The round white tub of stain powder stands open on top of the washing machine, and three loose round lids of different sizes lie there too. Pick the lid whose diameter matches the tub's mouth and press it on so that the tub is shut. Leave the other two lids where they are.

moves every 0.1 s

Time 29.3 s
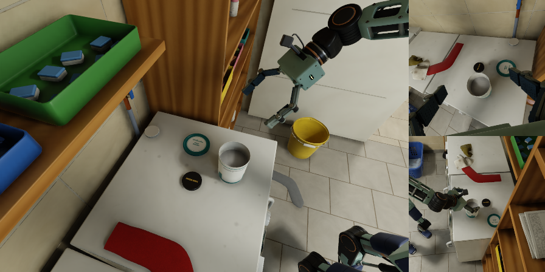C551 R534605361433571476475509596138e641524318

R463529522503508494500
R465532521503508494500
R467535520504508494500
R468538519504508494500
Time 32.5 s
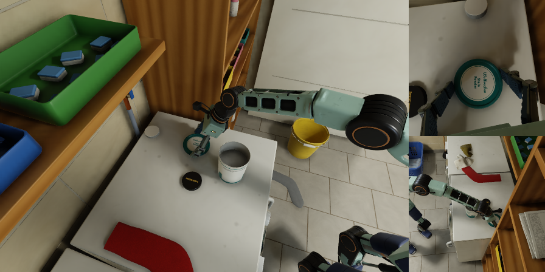C551 R494672381455589505511500599110e592583327

hold
hold
hold
hold
R500492500
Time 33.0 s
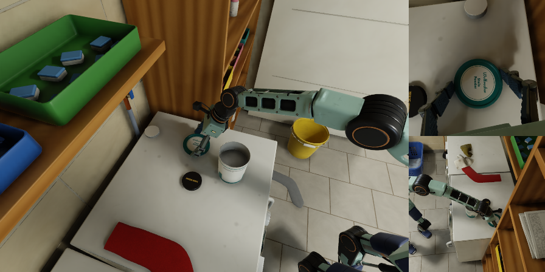C551 R494672381455589505511500599109e592583327

R501483500
R502471499500500501500
R505464497500499502500
R509459495500498502500
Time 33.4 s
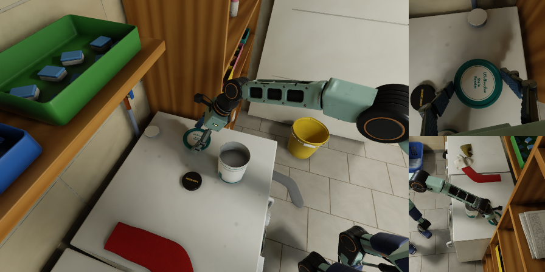C551 R495660381453588505511500599109e594573326

R514457493499497503500
R519457490499496503500
R523459488500496503500
R527464484500497503500
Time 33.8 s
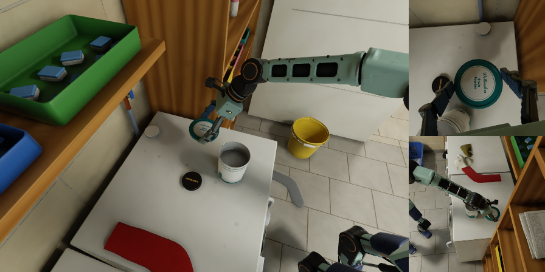C551 R502642377448586503506500600109e604553323

R531469483499497503500
R535473481499497503500
R537479479499497503500
R539486476499496503500
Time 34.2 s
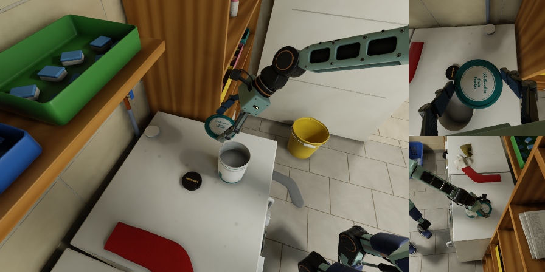C551 R517630368443582501502500600109e619535318

R541492475499496503500
R540499474499496503500
R537505474499497502500
R531511477499497502500
